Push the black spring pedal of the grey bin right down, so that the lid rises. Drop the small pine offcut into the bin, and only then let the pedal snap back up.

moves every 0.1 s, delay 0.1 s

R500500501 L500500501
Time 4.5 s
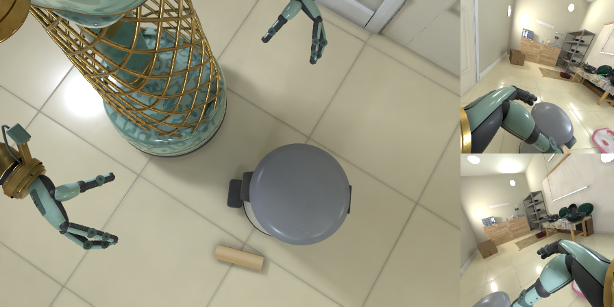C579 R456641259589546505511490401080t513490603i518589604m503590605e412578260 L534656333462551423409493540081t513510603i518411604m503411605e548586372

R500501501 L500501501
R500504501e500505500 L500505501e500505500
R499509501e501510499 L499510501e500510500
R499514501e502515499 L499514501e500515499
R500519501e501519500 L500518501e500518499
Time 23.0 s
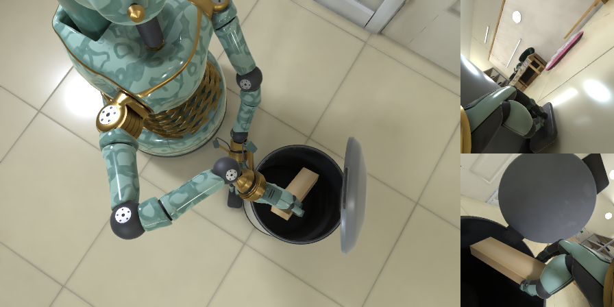C579 R537709263530594483583466456039t515515604i515566605m504567605e455675254 L509799278499587452504548587000t511463600i519460605m502458604e519728348

R499500500t501530490 Lt500501501
hold
hold
Li500501500m500500503
Rt500530490
Rt500516497i501487498m500497500
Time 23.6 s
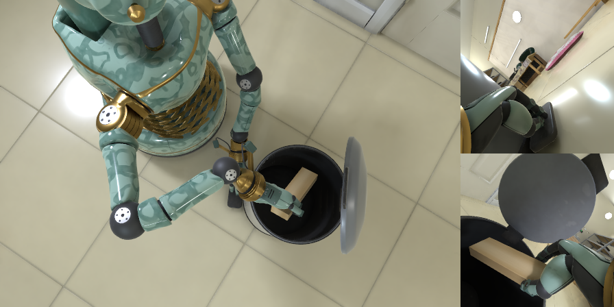C579 R537709263530594483583466456039t514515604i515566605m504567605e455675254 L509799278499587452504548587000t511463601i519460605m503458604e519728348

Rt501500500i500499500m500499500
Rt501499500i500502500m500501500
Rt501498500i499503500m500503500
Rt501498500i499504500m500504500
Rt500490500i500508500m500508500
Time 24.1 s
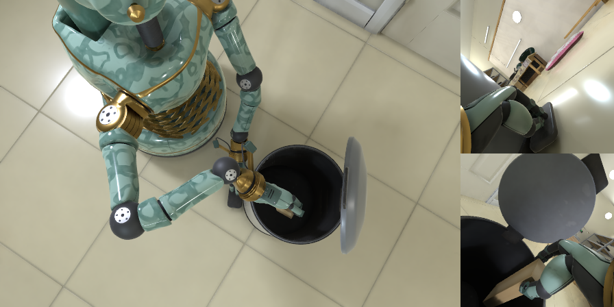C579 R537709263530594483583466456045t514512604i515569605m504569605e455675254 L509799278499587452504548587000t511463601i519460605m503458604e519728348

Rt499484500i501514500m500514500
Rt499488500i502510500m500510500
Ri502503500m499504500
hold
R496498497
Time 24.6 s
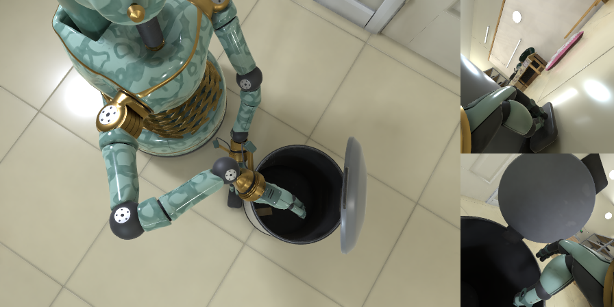C579 R537709263530594483583466456071t513498605i517581606m504582605e455675254 L509799278499587452504548587000t511463601i519460605m503458604e519728348

R487492492t499500500
R478486486500502500500
R469483481501504500500
R464482477501506500500
R463482476501508500500
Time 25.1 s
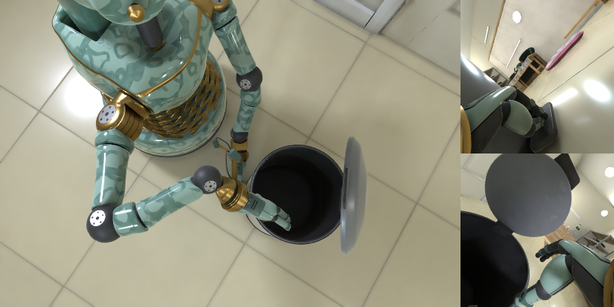C579 R523701254530594482580465451071t512497605i517580606m503581605e440675253 L509799278499587452504548587000t511463601i519460605m503458604e519728348

R464483476502509500500
R465485478502509500500
R470488481501508500500
R478492485500507501500
R487495490500505501500
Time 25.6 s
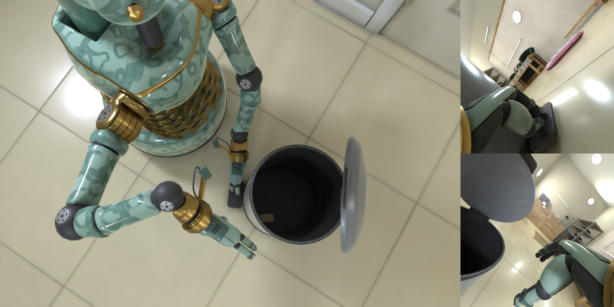C579 R507693244528594480572466440071t512497605i517580606m503581605e427679254 L509799278499587452504548587000t511463601i519460605m503458604e519728348

R495498496
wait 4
Lm499499502
R501501500
hold
hold
Rt500495500i501506500m500505500 L500497502t501496499i499504499m500502502
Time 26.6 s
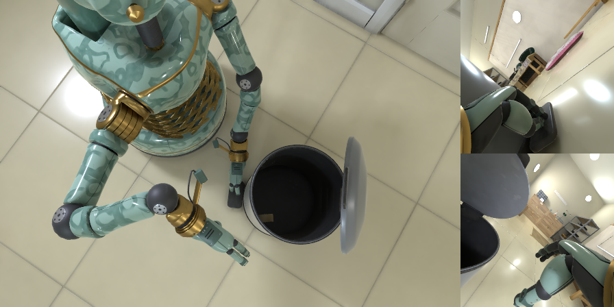C579 R504692242527594479570466437071t512497605i517580606m503581605e425680254 L509799278499587452504548587000t510463601i519460605m502458604e519728348

Rt500492499i501509499m500508500 L499485502t501507503i500494502m499492504
L495471501t501528505i500470504m500471504
Ri500503499 L490463502t500544503i502455501m500460502
L487466502t501541499i499462498m501467499
R500500501 L490480502t502528495i498476495m502480496
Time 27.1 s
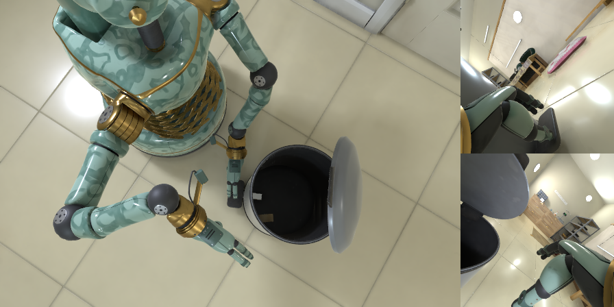C579 R505693242527594479570466437080t512490603i518588605m503589605e425680254 L505785279499588453503547588067t511500605i521421607m502421609e529715345

Lt502511498i497490497m502489497
hold
hold
hold
Li500498499
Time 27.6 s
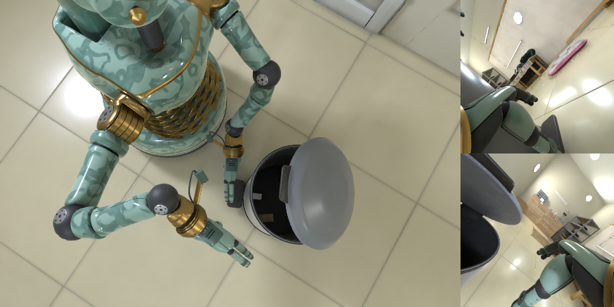C579 R505693242527594479570467437080t512490603i518588605m503589605e425680254 L504784279498588453503547588081t513511603i518413605m503410606e529713345

R499499501 Lt500499500
hold
R499500501
hold
hold
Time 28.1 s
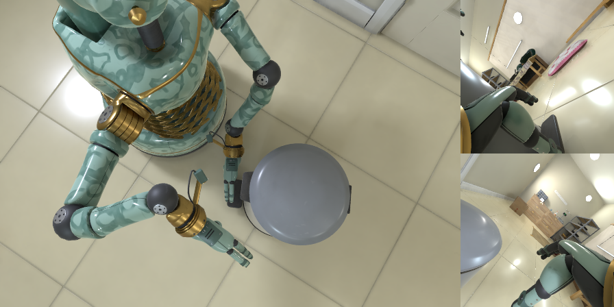C579 R504693242527594479570466437080t512490603i518588605m503589605e425680254 L504784279498588453503547588081t513510603i517414605m503410606e529714345

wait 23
L500498500
L498491497499499500500
L495482493497497500500
L491473489496495500500e499489494
L488468487495495500500e499490495
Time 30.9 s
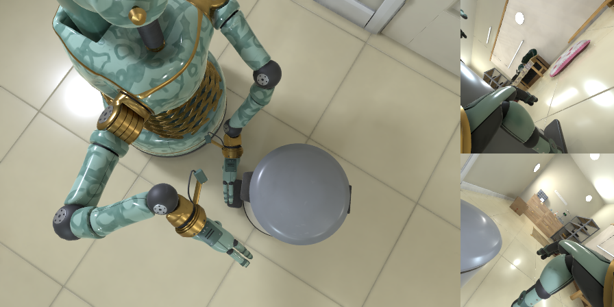C579 R504693242527594479570467437080t512490603i518588605m503589605e425680254 L503778277500587450500550587081t513510603i518413605m503410606e529710343

L486468486495495500500e498494496
L486471487495494500500e496498496
L488477490495495499500e496501497
L491483492496497499500e496503498
L495491496e498501499
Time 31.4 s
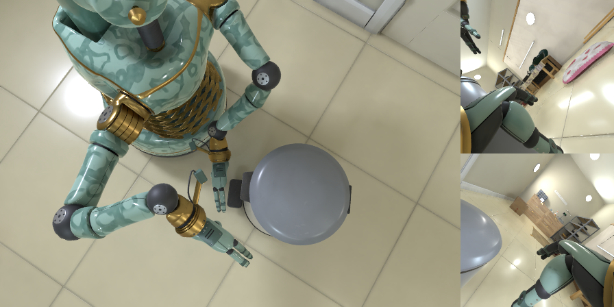C579 R504693242527594479570467437080t512490603i518588605m503589605e425680254 L496763270506582444493557582081t513510603i518413605m503410606e528708341

hold
hold
hold
hold
hold
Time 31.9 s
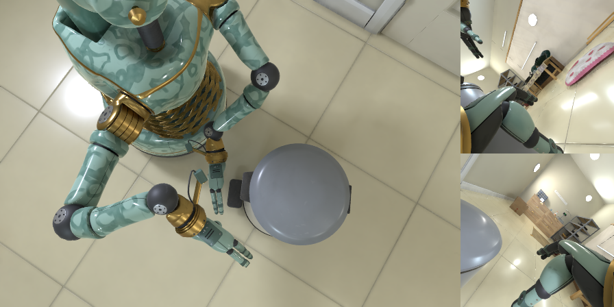C579 R504693242527594479570467437080t512490603i518588605m503589605e425680254 L495761269506582443492557581081t513510603i518413605m503410606e528708341

hold
hold
hold
hold
hold
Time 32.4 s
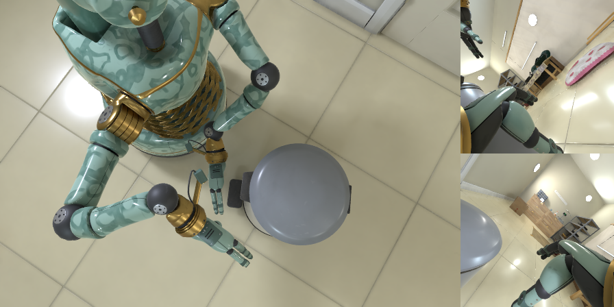C579 R504693242527594479570467437080t512490603i518588605m503589605e425680254 L495761269506582443492557581081t513510603i518412605m503410606e528708341

done
